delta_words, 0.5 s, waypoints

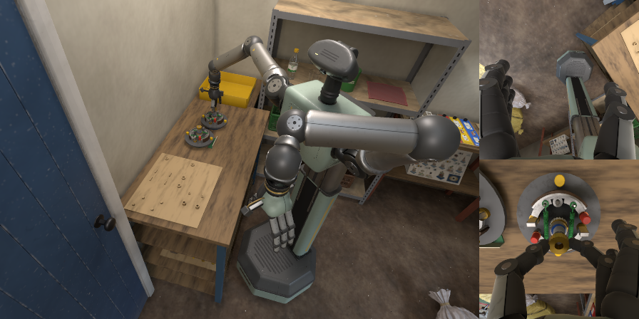R -88 1008 1511, 1 100 0, 17 0 99, 23, tips 0 -21 145, 23 77 145, 0 19 146, -23 78 145. L 125 626 405, 0 100 0, -52 0 86, 126, tips 0 76 145, 23 -74 147, 0 -74 147, -23 -74 147. Base. Camera 1135, 6 70 71, 100 -8 0

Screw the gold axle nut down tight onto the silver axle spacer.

R down 3 near 1 tipaway 0 close 15t500514495i500501500m500481493r500500500 L right 0 B500500500
